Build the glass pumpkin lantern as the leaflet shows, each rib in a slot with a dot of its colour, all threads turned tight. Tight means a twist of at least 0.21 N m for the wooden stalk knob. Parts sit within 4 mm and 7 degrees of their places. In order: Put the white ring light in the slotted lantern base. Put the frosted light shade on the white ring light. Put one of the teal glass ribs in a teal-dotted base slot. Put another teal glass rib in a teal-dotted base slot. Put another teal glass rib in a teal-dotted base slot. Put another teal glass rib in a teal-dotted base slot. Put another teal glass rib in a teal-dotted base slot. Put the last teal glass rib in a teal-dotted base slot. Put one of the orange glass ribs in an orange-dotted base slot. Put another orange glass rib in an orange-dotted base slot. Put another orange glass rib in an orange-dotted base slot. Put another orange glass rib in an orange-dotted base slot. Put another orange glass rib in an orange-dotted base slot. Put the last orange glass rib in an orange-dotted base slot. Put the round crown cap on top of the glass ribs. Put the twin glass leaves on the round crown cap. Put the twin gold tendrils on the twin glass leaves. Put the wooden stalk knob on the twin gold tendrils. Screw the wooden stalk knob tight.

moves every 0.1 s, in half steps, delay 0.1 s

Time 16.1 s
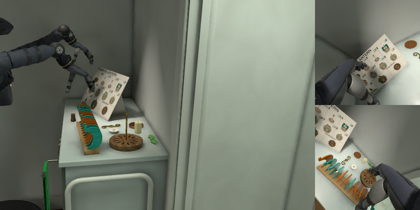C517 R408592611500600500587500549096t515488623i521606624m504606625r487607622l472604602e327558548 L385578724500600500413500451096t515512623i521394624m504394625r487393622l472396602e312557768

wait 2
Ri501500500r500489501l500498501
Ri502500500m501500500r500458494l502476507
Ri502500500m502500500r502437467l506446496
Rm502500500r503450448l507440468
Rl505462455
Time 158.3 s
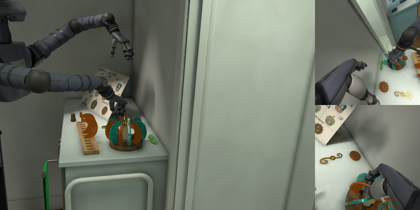C517 R453627620505600503572494570001t515538624i524554626m506555625r490543556l478541551e386567538 L450557668501600500420501560096t515512623i521394624m504394625r487393622l472396602e373523735

hold
Lr500502500
Li501500500m501500500r500520501l501508504
Li502500500r501552487l503537506
Li502500500m502500500r502562457l507561486
Lr502541448l506552460
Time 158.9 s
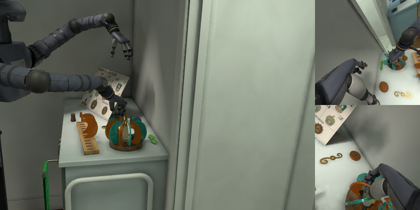C517 R453627620505600503572494570001t515538624i524554626m506555625r490543556l478541551e386567538 L450557668501600500420501560096t515512623i522395624m505394625r488434616l474422609e373523735

Lr502513462l504526456
Lr501501488l500503475
Lr500500498l501500492
Rt501509497i498495498m500496498 Lt500496501i501507501m500504500r500500497l500499495
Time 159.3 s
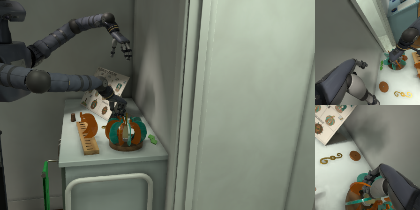C517 R453627620505600503572494570001t515538624i524554626m506555625r490543556l478541551e386567538 L450557668501600500420501560096t515512623i523394624m506394625r490460570l478461564e373523735

R498500500500498500500t500503499i499498499m500499499 Lt500488501i501515501m500512500l500500496
Rt500499500i500501500m500501500 Li500514501m500512500
R500498500t500498500i501502500m500502500 Lt500487500i500511500m500512500
R500496500t500497500i500503500m500503500 Lt500488500i500511500m500512500
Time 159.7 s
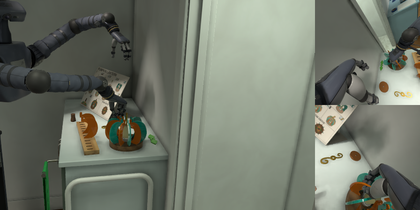C517 R453627620505600503571494570004t515536624i524555626m506556625r490543556l478541551e386568538 L450557668501600500420501560078t515501624i524409626m506405625r490460566l478461560e373523735

R500492500t500496500i500504500m500504500 Lt500487500i500511500m500512500
R498486500t500498500i500505500r500499502l500500502 L498502498t500487500i500511500m500512500
R498470498i500503500r500499504l500499503e498478494 L489514489500504500500t500489500i500512500m500512500
R498454496e496470492 L479532477500510500500t500490500i500513500m500512500
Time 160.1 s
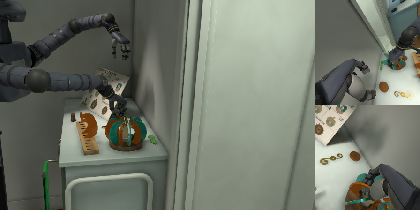C517 R453625620504600503571495570012t515533624i524560626m506560625r490542557l478541552e386565538 L450558667501600500420501560048t515485624i524423626m506421625r490460566l478461560e373523736

R499442486500498500500r500499506l501499505e496470490 L466552462498516498500t500491500i500513500m500512500
R503438472498494500500l501500503 L456570450498522498500t500491500i500506500m500512500
R509442441498488502500r500499505l500500503 L449580442498526498500t500490500i500506500m500505500
R514454409498482504500r500500502l500500502 L447584437498526498500t500492500m500505500e514520499
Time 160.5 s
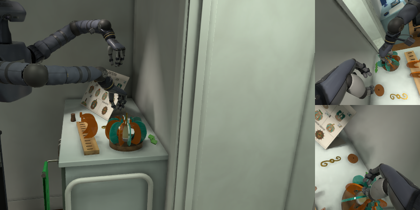C517 R453612615505600502568495573012t515533624i524561626m506560625r490541563l478540557e383560533 L442571658502600499429502571023t515474624i524436626m506436626r490460566l478461560e374528738

R519466391498478504500r500500502 L447584435498526500500t501492498i499508498m500506498r500499499l500500499e518514491
R518476385498476504500 L447584435498526500500t500499500i500501500m500503500r500499500e525516485
R517480389496474504500 L447586439498526500500t500491497i499504498m500504498r500500499e529518483
R515482401496476502500l501499501 L447586441498526500500t502479492i498509496m500509496r500500497l501499498e533520478
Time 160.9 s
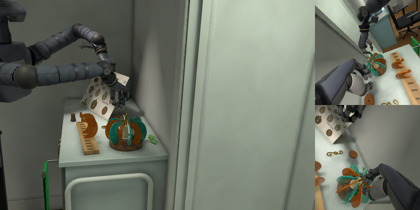C517 R457605591501600502555498583012t515533624i524561626m506560625r490541566l478540559e379562525 L430590643502600498445503583010t516466624i524442625m506441625r490460566l478461559e379532734

R512486427498482502500 L447586443498526498500t499501501i500498501m500499501r499500500l501500501e538522468
R508492450498490502500 L449588446498526498500t499509503i501494502r500500501e540522462
R505496476498494500500 L458582454496520500500e536522464
R502498492 L468574466496514500500e532526466
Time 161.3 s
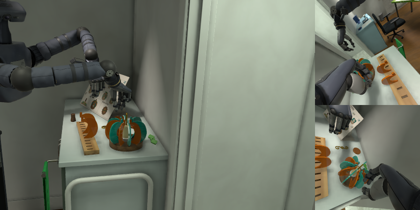C517 R459602576500600501545499589012t515533624i524561626m506560625r490541566l479539560e378562525 L418609631502600496463504593008t515464624i523441625m506441625r490460566l479461560e388536727

L483558483498508500500e523522477
L496542496
L500520500
L500506500500500500500
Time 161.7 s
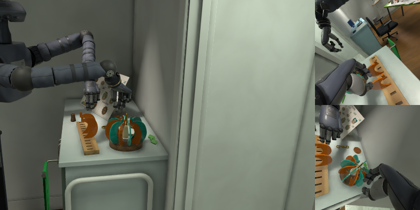C517 R460602576500600500545500590012t515533624i524561626m506560625r490541566l479539560e378562525 L415621627501600495467505594012t515467624i523440625m506440626r490460566l479461560e392540723

hold
hold
L500514500e504518504
L502528502e508538508
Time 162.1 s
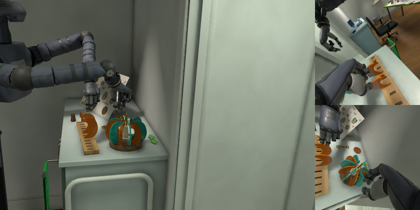C517 R459602576500600500545500589012t515533624i524561626m506560625r490541566l479539560e378562525 L415621627502600495467505594012t515467624i523440625m506440626r490460566l479461560e392542723

L502534502
L500530502
L498518500
hold
